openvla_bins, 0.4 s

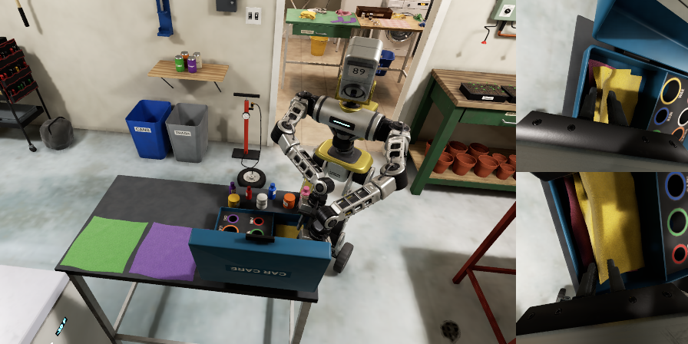R 180 226 1277, -33 83 45, -94 -30 -13, 20. L 167 326 1161, -32 83 45, -95 -30 -13, 20. Base. Camera 1040, 4 -76 -65

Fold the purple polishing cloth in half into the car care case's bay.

138 104 115 128 128 128 53 137 105 115 128 128 128 55 128 128 128
